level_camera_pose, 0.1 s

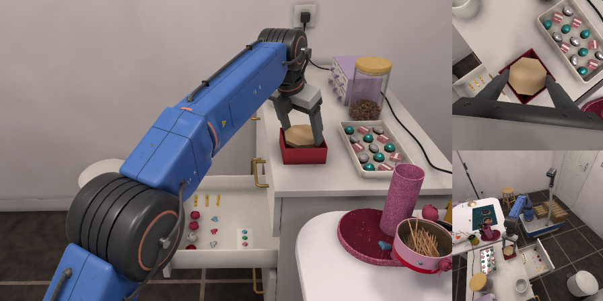R 183 516 851, 27 92 27, 70 0 -71, 91. Camera 1362, -2 55 83, 100 3 0
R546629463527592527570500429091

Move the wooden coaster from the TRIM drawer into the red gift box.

R546635463518597518570500429086
